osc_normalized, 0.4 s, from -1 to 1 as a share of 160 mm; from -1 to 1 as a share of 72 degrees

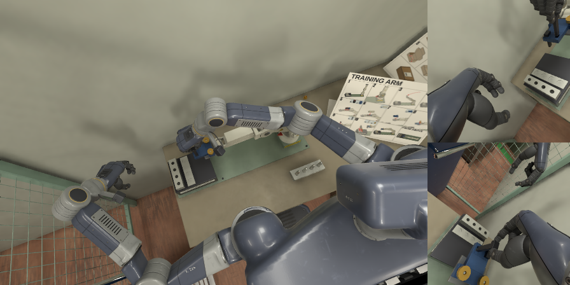R 432 309 342, 14 0 -99, 0 100 0, 6, tips 15 31 124, 16 59 126, 6 45 63, -10 43 56, -22 42 51. L 404 560 360, 0 -1 -100, -91 42 0, 34, tips 15 -22 124, 24 -71 125, 6 -71 125, -10 -40 66, -21 -39 60. Base. Camera 98 245 1065, 41 -3 -91, -34 -93 -13

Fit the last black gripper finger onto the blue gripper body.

[-0.001, -0.002, -0.037, 0.015, 0.007, -0.016, 1.00, 0.000, 0.000, 0.000, 0.000, 0.000, 0.000, 0.000, 0.000, 0.000, 0.000, 0.000, 0.000, 0.000, 0.000, 0.000, 0.000, 0.000, 0.000, 0.000, 0.000, 0.000, 0.29, 0.000, 0.000, 0.000, 0.000, 0.000, 0.000, 0.000, 0.000, 0.000, 0.000, 0.000, 0.000, 0.000, 0.000, 0.000, 0.000, 0.000, 0.000]
